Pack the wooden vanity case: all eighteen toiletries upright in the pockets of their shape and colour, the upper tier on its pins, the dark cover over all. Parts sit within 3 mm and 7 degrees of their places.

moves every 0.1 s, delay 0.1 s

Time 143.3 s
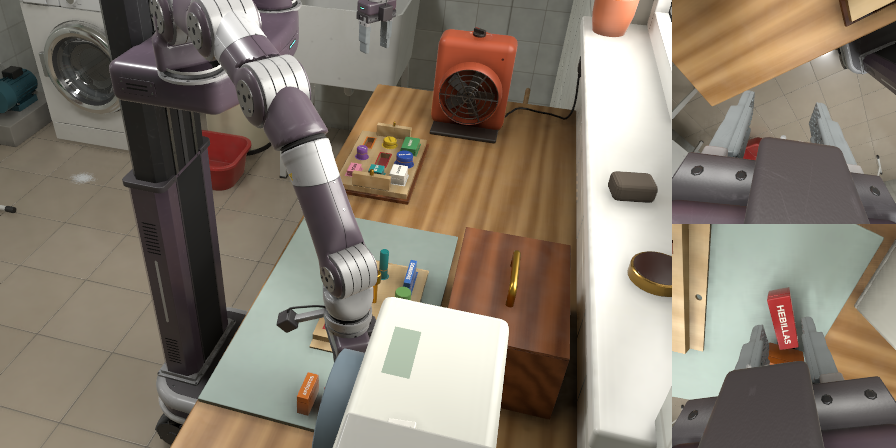C537 R509705420500600500523500403037e483601464 L531669674500600500420500439060e511547657

hold
R499503500
R499510500
R499514500
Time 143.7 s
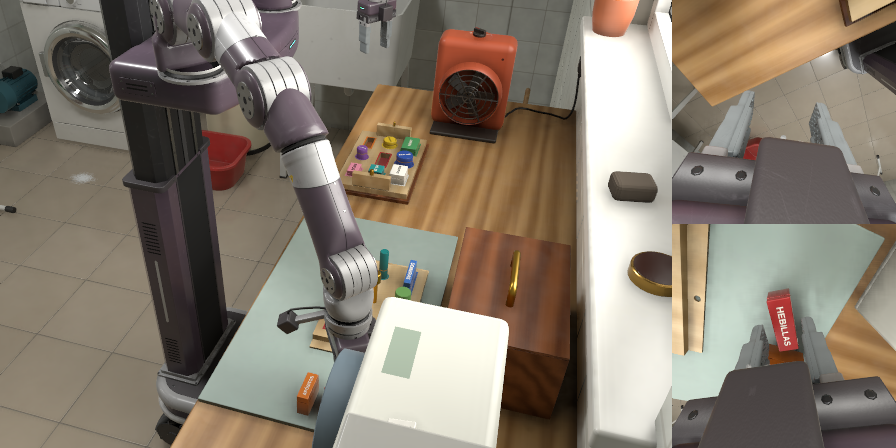C537 R509706420500600500523500403037e483602464 L531669674500600500420500439060e511547657

R499514501
R499510501
hold
hold
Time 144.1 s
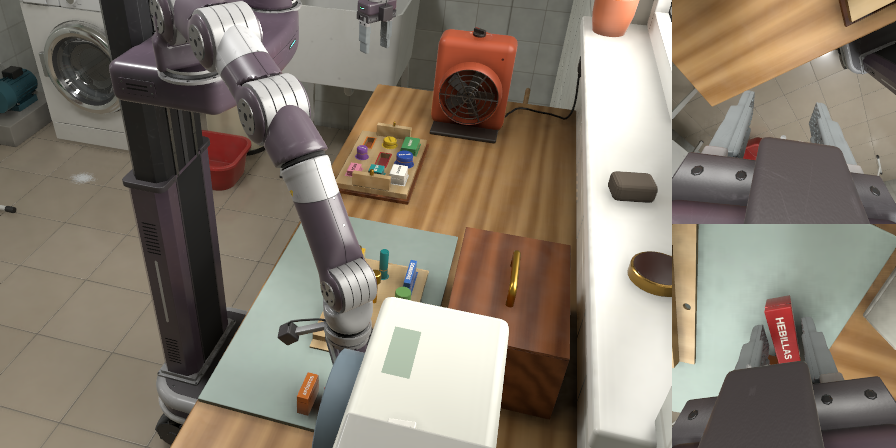C537 R509712420500600500523500403037e483608464 L531669674500600500420500439060e511547657

hold
R499499500500500500463
hold
hold
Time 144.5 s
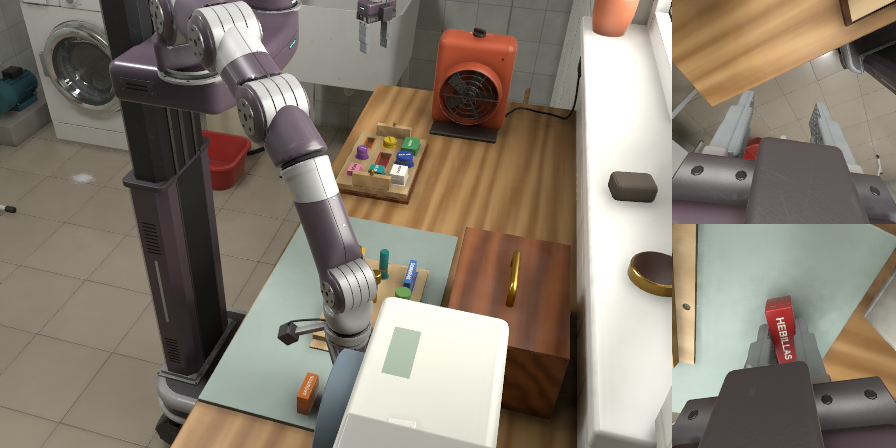C537 R509712420500600500523500403023e483608464 L531669674500600500420500439060e511547657

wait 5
R499499501
hold
R500499501
hold
hold
R499489501
R499477503500499500500
R500466509500497500500
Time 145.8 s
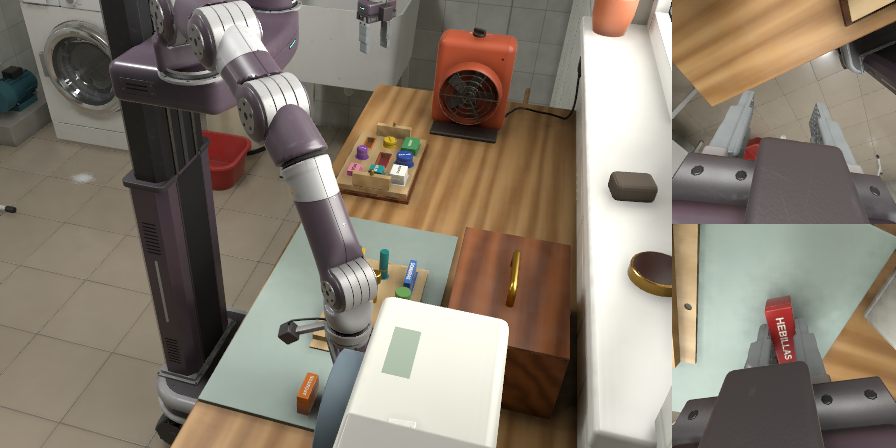C537 R510710420500600500523500403023e483606464 L531669674500600500420500439060e511547657

R502460519500494500500
R504461531501492500500
R505467541501492500500
R505475548501492501500
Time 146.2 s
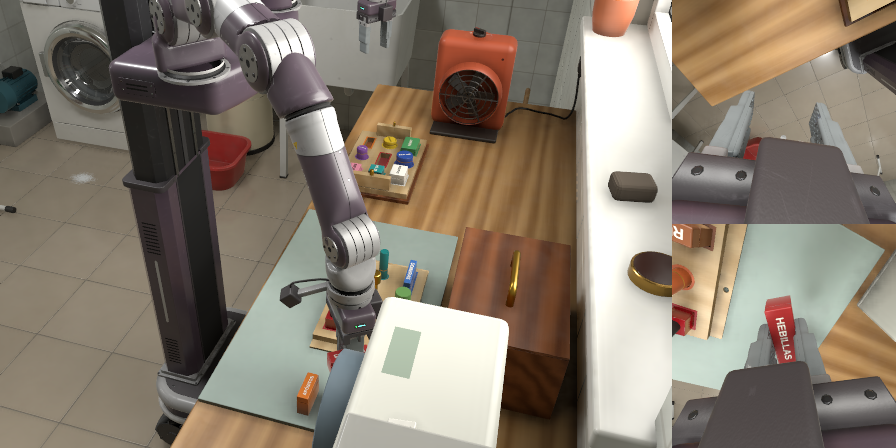C537 R511695427501600499530499405023e485586467 L531669674500600500420500439060e511547657

R505481551501491501500
R506486552501491500500
R506489554501492500500
R506493554501492500500
